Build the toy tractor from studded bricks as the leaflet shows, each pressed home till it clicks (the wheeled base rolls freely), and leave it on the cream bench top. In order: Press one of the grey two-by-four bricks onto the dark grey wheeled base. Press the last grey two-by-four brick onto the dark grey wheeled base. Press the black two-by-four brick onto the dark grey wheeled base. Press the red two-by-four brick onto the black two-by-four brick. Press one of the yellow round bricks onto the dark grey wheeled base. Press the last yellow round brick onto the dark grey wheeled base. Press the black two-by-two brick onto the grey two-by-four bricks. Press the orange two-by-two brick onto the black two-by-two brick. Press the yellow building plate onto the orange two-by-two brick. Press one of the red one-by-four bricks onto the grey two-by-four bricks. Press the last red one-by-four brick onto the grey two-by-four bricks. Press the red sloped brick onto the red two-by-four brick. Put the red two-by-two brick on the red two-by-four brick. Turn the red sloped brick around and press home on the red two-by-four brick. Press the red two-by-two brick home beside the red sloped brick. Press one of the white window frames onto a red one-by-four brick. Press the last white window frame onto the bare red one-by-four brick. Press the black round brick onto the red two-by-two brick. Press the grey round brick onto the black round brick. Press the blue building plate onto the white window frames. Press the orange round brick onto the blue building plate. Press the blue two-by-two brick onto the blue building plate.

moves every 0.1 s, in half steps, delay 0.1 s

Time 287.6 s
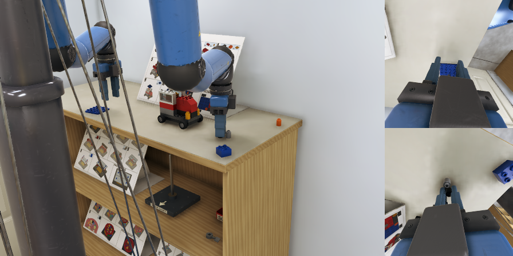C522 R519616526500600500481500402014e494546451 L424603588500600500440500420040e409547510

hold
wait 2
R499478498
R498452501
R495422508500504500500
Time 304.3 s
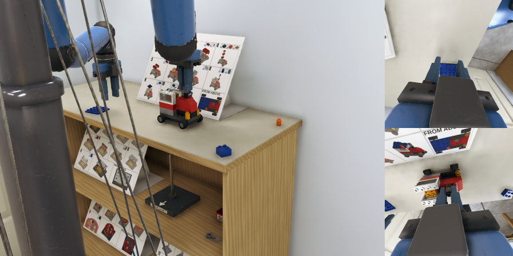C522 R493589559500600501576500436014e491537479 L423602588500600500440500420040e409547510

R501526497
R501524497
R502514496
R502504496
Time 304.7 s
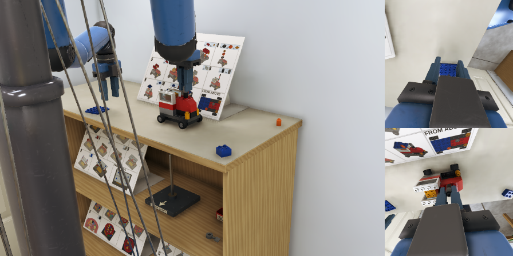C522 R493589559500600501576501436014e491537479 L423602588500600500440500420040e409547510

R501502497
hold
hold
R499502498500500500510
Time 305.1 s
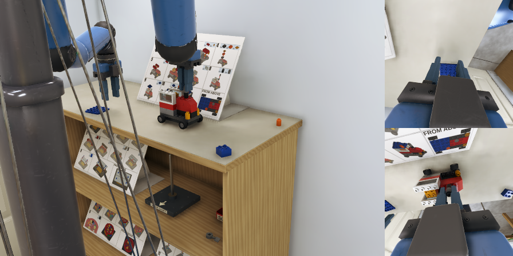C522 R493589559500600500577500436014e491537479 L424603588500600500440500420040e409547510

hold
hold
hold
hold
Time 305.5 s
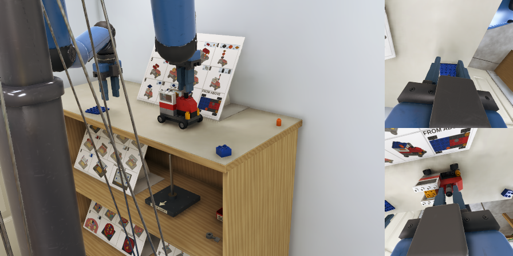C522 R493589558500600500577500436024e491537479 L424603588500600500440500420040e409547510

hold
R500496500 L498500501500500500539
R500480500 L483496507500496500500
R503462501 L466492518500492500500
R510448501500498500500 L446498530501488502500
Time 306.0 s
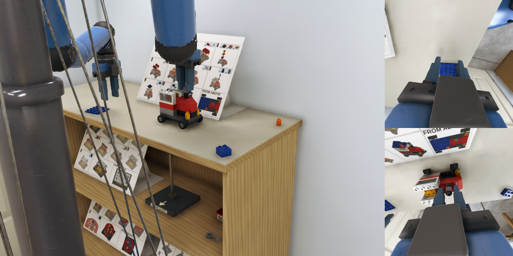C522 R493587558500600500577500436024e491537479 L422602589500600500441500419040e409547511

R523444500500494500500 L431510536501486502500
R556458500500492500500 L443522529500488500500
R589480501499490498500 L466530518500492500500
R609500500499488498500 L486526508
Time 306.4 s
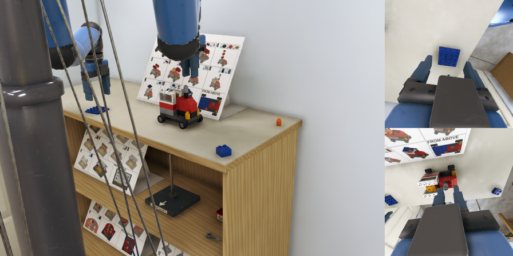C522 R497577558500600501578501438024e493536480 L411603595500600500448500415079e408547516

R617514498500486500500 L497516502
R615526497500486500500 L500508500
R611536499500488500500
R604550499499488498500
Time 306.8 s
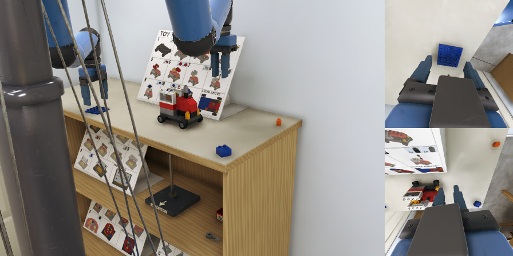C522 R524579558500600500585500447024e503534483 L408608597500600500450500414079e408547517

R595560499499488498500
R576572499502490499500
R554576501502492499500
R528564500
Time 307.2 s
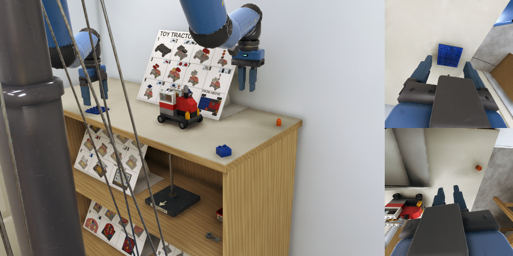C522 R545592558499600500589500454024e512530486 L408608597500600500450500414079e408547517

R509544499
R502522499
hold
R498500501
